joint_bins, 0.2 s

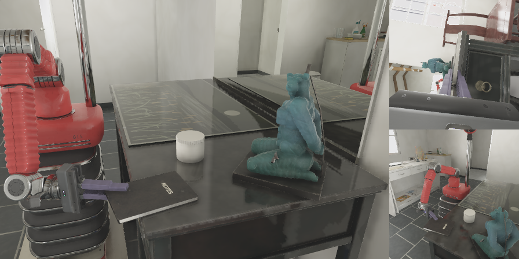R joints 2 63 91 108 81 -65, 711 237 6, 38 93 0, 0 0 -100, 13. Camera 1418 205 461, -88 29 -37, 30 95 1

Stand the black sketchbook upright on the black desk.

128 122 131 128 127 131 0
